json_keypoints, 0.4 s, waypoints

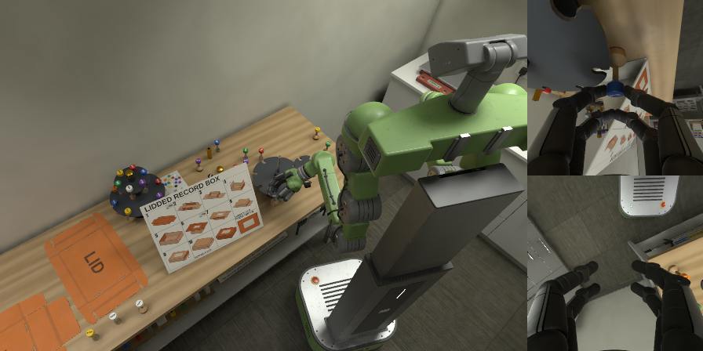R 373 -265 190, 0 0 -100, 0 100 0, 46, tips 18 -31 146, 18 31 147, -18 31 147, -18 -31 147. L 300 365 129, 7 71 -70, -100 9 0, 16, tips 19 16 146, 18 -16 146, -18 -5 142, -18 5 142. Base. Camera -495 647 1324, 59 -18 -79, -24 -97 4
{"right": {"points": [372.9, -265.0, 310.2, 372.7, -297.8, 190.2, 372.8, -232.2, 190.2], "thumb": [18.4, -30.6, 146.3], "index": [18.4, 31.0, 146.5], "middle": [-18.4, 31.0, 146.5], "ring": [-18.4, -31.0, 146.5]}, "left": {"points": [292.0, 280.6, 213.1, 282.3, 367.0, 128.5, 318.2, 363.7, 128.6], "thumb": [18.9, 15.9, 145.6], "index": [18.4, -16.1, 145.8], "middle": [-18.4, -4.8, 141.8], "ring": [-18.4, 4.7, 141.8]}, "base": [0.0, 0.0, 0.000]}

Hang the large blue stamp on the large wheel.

{"right": {"points": [372.6, -265.3, 310.2, 372.5, -298.3, 190.2, 372.6, -232.2, 190.2], "thumb": [18.4, -30.9, 146.3], "index": [18.4, 31.4, 146.6], "middle": [-18.4, 31.4, 146.6], "ring": [-18.4, -31.4, 146.6]}, "left": {"points": [296.4, 279.0, 210.0, 294.3, 364.3, 125.0, 315.5, 362.2, 125.1], "thumb": [18.9, -13.1, 129.6], "index": [17.4, 25.8, 118.8], "middle": [-18.4, 24.0, 122.5], "ring": [-18.4, -24.0, 122.5]}, "base": [-0.2, 0.1, 0.000]}
